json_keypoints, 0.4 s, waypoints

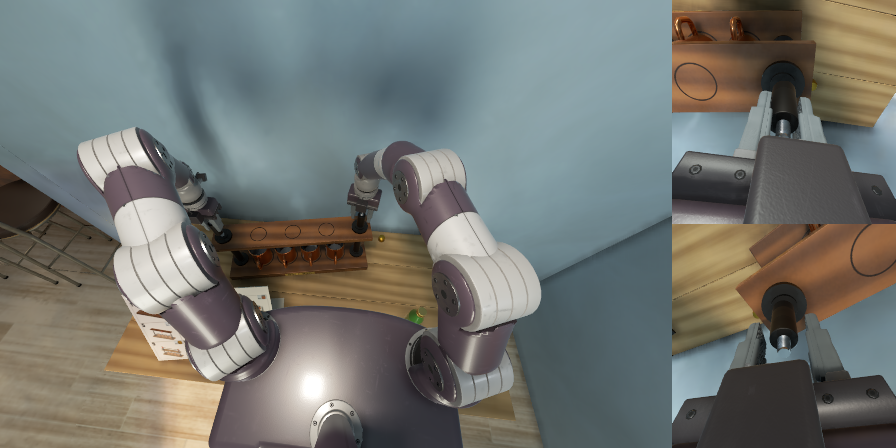R 488 -33 300, 0 0 -100, 20 98 0, 42. L 398 440 306, -1 0 -100, 2 100 0, 26. Base. Camera 13 9 973, 54 5 -84, 9 -100 0
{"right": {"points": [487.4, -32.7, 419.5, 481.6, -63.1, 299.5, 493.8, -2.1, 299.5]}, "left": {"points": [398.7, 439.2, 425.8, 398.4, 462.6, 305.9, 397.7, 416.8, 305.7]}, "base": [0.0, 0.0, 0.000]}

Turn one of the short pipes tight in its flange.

{"right": {"points": [487.6, -32.3, 409.4, 481.7, -61.3, 289.5, 493.1, -4.3, 289.2]}, "left": {"points": [403.0, 437.1, 417.2, 402.6, 455.5, 297.5, 402.4, 422.5, 297.0]}, "base": [0.2, 0.9, -0.001]}
